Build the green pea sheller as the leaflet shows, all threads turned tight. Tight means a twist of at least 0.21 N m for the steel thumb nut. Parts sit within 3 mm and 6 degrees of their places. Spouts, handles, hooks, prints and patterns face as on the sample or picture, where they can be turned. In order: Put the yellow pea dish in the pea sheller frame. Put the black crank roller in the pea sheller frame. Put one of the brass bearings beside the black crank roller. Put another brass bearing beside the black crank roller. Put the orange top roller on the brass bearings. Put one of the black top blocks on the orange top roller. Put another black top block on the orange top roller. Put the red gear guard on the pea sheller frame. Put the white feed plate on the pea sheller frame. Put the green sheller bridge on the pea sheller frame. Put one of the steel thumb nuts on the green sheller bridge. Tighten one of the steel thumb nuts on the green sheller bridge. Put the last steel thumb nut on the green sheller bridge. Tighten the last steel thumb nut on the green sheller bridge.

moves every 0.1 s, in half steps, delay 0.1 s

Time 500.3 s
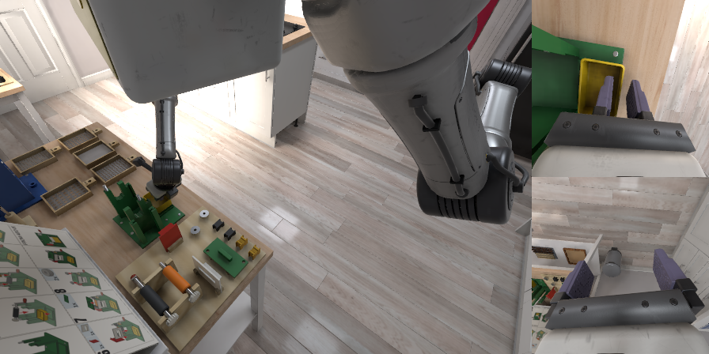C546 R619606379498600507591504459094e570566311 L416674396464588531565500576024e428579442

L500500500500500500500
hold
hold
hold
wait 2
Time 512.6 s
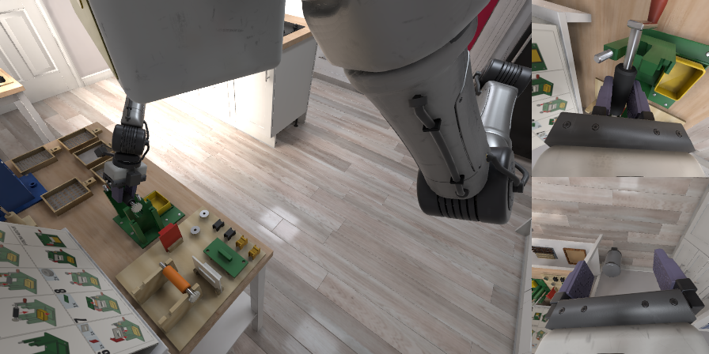C546 R619606379498600507591504459094e570566311 L399654372471589465556545569025e416568455

L500532500
L502526501e500508488
L502520501
L499514502
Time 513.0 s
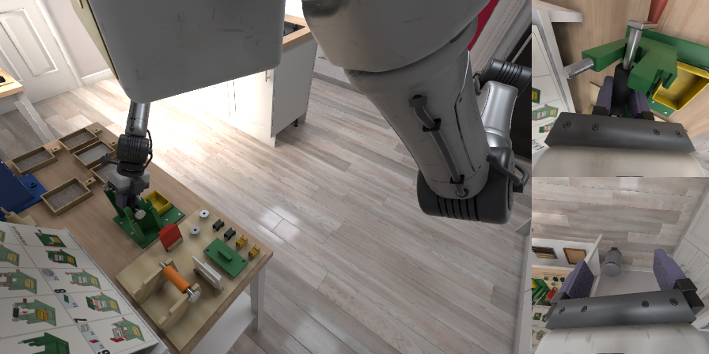C546 R619606379498600507591504459094e570566311 L399661372471589465556545569025e417570453

L500508500
hold
hold
L499500502500498500513
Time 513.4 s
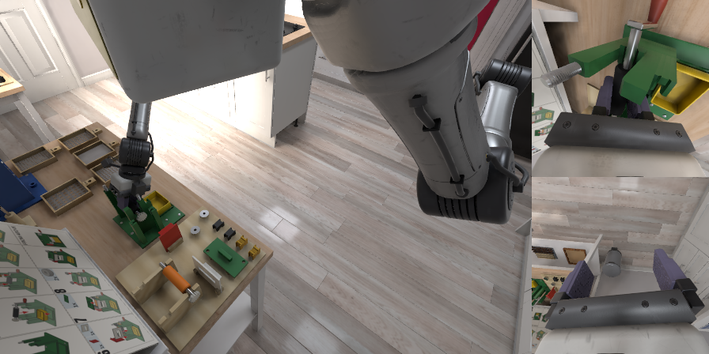C546 R619606379498600507591504459094e570566311 L399663372471589465556545569025e417571452

hold
hold
hold
hold
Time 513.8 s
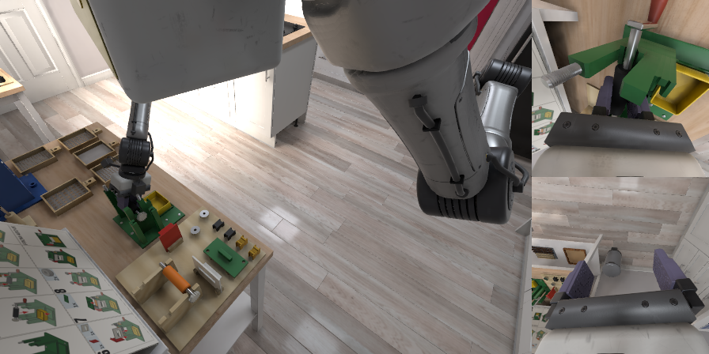C546 R619606379498600507591504459094e570566311 L399663372472589465555545570034e417570452

hold
L500498500
L503490504
L507476508
